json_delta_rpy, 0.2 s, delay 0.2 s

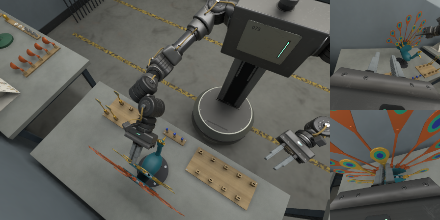R 830 -252 338, 84 5 -54, -3 -99 -14, 6. L 596 192 346, 86 -46 -20, -47 -88 0, 30. Base. Camera 877 -59 1031, -36 -24 -90, -49 87 -4

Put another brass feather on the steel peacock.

{"right": {"position": {"x": 0.2, "y": 0.1, "z": -0.3}, "rotation": {"roll": -0.4, "pitch": 0.2, "yaw": 0.0}, "grip": 0.17}}
